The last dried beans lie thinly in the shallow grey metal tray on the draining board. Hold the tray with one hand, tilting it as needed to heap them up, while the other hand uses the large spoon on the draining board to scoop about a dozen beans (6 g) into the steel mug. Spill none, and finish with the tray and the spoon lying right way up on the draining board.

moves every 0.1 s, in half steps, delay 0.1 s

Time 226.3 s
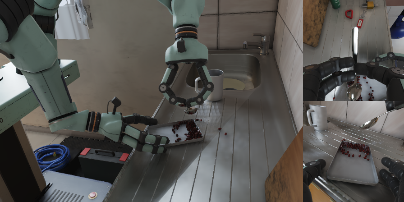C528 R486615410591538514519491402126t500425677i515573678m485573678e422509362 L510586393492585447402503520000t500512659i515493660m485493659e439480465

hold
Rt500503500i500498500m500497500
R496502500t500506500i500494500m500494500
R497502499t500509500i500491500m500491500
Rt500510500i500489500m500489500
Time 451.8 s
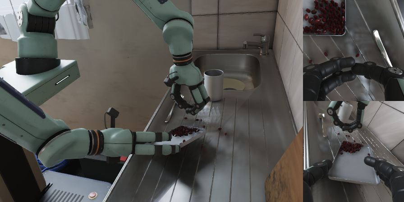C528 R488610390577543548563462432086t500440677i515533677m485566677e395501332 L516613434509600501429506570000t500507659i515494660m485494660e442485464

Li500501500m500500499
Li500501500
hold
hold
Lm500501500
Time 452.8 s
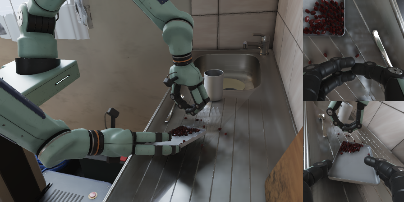C528 R489610390577543548563463432086t500440677i515533677m485566677e395501332 L516614434509600501431505572000t500508659i515494660m485493660e442485465

R496506502510500506500 L487510500501516502500t500511500i500490500m500490500
R496508502511500508500 L489508501500512500500i500491500m500491500
R496508502511500508500 L492506502500506500500
R497506504512500507500
R498506501512500507500
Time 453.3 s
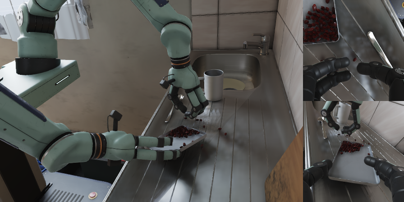C528 R489612390574543551565473429086t500440677i515533677m485566677e395503330 L514616434508600500438505578012t500518659i515484660m485483660e443485465

R496508502512500507500
R496508502510500506500e513536496
R497504504507500505500
R495502504505500502500
R495502504503500501500
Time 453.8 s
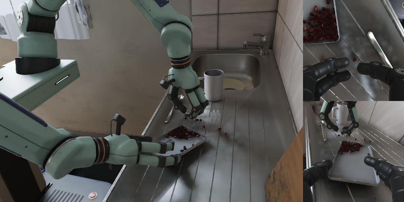C528 R489613389572543555566484426086t500440677i515533677m485566677e393507327 L514616434508600500438505578013t500519659i515483660m485483660e443485465

hold
hold
hold
hold
hold
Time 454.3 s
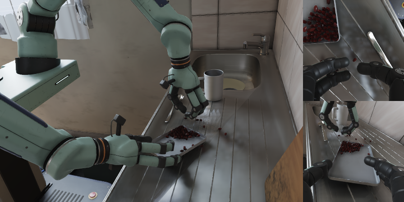C528 R489613389571543555566485426086t500440677i515533677m485566677e393507327 L514616434508600500437504578013t500519659i515483660m485483660e443485465

hold
L496504502500498500500
L496510502500496500500
L497516504500492500500
L497520504500490500500
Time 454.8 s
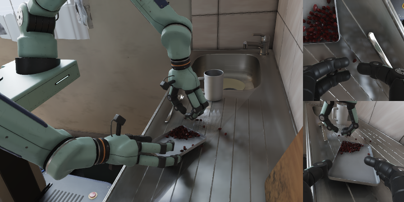C528 R489613389571543555566485426086t500440677i515533677m485565677e393507327 L514617434507600500436504577013t500519659i515483660m485483660e443486465

L496518502499492498500
L496512502501494497500
L496506502
L498502501500498500500
hold
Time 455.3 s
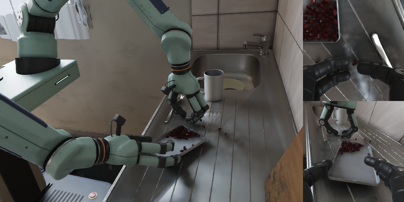C528 R489613389571543555566485426086t500440677i515533677m485565677e393507327 L514620434508600501432505573013t500519659i515483660m485483660e443488463

Lt500496500i500503500m500504500
Lt500494500i500505500m500505500
Lm500505500
Lt500496500i500505500m500505500
Lt500497500i500505500m500505500
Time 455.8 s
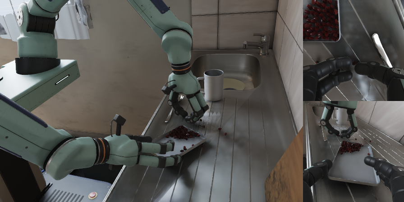C528 R489613389571543555566485426086t500440677i515533677m485565677e393507327 L514620434507600501431505572003t500513659i515487660m485487660e444488463

Lt500497500i500505500m500505500
Lt500496500i500505500m500505500
Lt500496500i500505500m500505500
Lt500496500i500505500m500505500
Lt500496500i500504500
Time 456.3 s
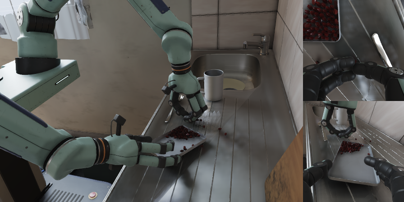C528 R489613389571543555566485426086t500440677i515533677m485565677e393507327 L514620434507600501431505572000t500508659i515495660m485495661e444488463

Lt500499499i500501499m500501499
Lt500499499m500502499
L496502502i500501499
hold
Lm500502499
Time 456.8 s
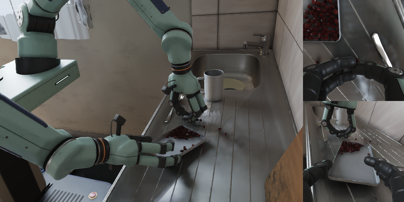C528 R489613389571543555566485426086t500440677i515533677m485565677e393507327 L514620434507600501431505572000t500508659i515495660m485495661e444488463

hold
hold
hold
hold
hold
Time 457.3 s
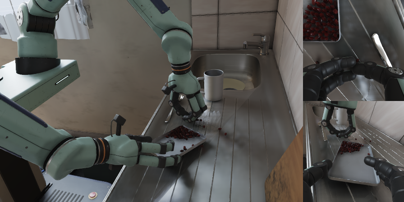C528 R489613389572543555566485426086t500440677i515533677m485565677e393507327 L514620434507600501431505572000t500508659i515495660m485495661e444488463

hold
hold
hold
hold
hold
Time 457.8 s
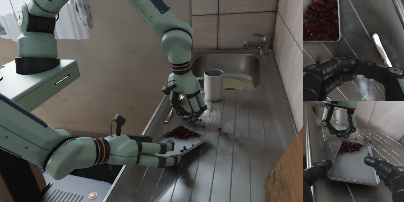C528 R489613389572543555566485426086t500440677i515533677m485565677e393507327 L514620434507600501431505572000t500508659i515495660m485495661e444488463

hold
L496498502
L496494502
L496490502
L497486504
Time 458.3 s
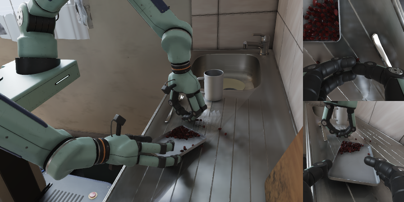C528 R489613389571543555566485426086t500440677i515533677m485565677e393507327 L514619434507600501431505572000t500508659i515495660m485495661e443488464

L497482504
L496480502
L496480502t500500499i500498500m500498499
L496484502
L496492502
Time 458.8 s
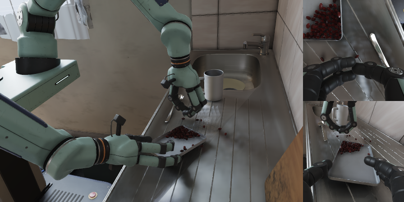C528 R489613389572543555566485426086t500440677i515533677m485565677e393507327 L514615434507600501431505572000t500508659i515495660m485494660e442485465

L496498502t500499500
hold
Lm500501500
hold
hold
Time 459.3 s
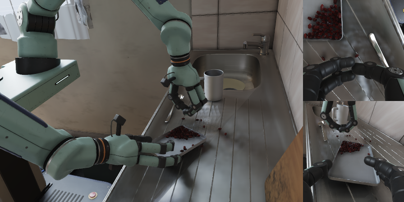C528 R489613389571543555566485426086t500440677i515533677m485565677e393507327 L514614434507600501431505572000t500508659i515494660m485493660e442484465

hold
hold
hold
hold
hold
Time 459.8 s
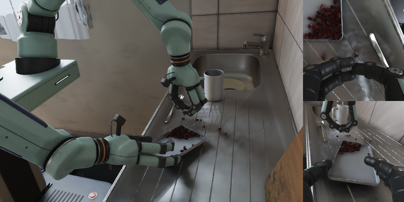C528 R489613389571543555566485426086t500440677i515533677m485565677e393507327 L514614434507600501431505572000t500508659i515493660m485493660e442484465

hold
hold
hold
hold
hold
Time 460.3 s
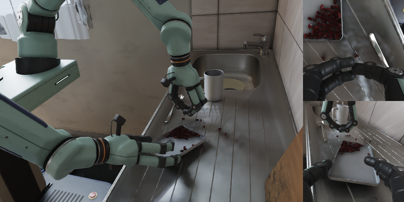C528 R489613389571543555566485426086t500440677i515533677m485565677e393507327 L514614434507600501431505572000t500508659i515493660m485493660e442484465

hold
hold
hold
hold
hold
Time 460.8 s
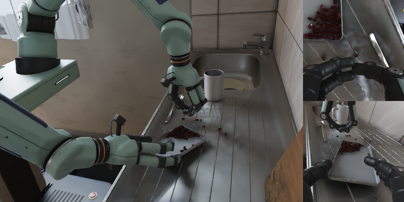C528 R489613389571543555566485426086t500440677i515533677m485565677e393507327 L514614434507600501431505572000t500508659i515493660m485493660e442484465

hold
hold
hold
hold
hold
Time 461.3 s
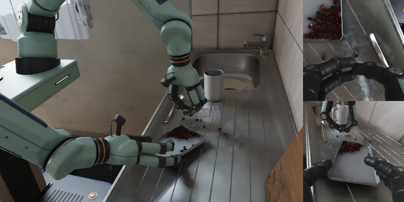C528 R489613389571543555566485426086t500440677i515533677m485565677e393507327 L514614434507600501431505572000t500508659i515493660m485493660e442484465

hold
hold
hold
hold
hold
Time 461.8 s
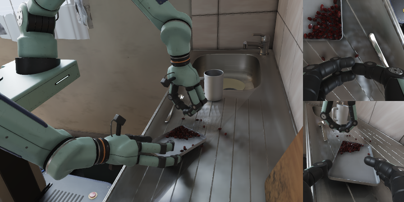C528 R489613389571543555566485426086t500440677i515533677m485565677e393507327 L514614434507600501431505572000t500508659i515493660m485493660e442484465

hold
hold
hold
hold
hold
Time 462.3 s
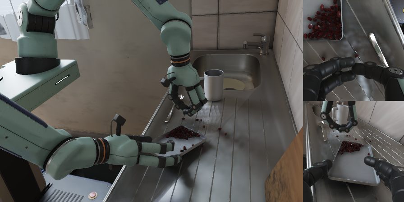C528 R489613389571543555566485426086t500440677i515533677m485565677e393507327 L514614434507600501431505572000t500508659i515493660m485493660e442484465

hold
hold
hold
hold
hold
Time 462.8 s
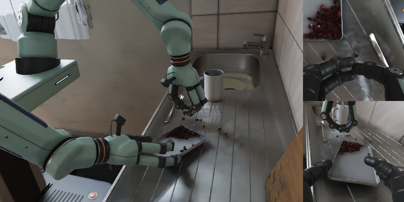C528 R489613389571543555566485426086t500440677i515533677m485565677e393507327 L514614434507600501431505572000t500508659i515493660m485493660e442484465

hold
hold
hold
hold
hold
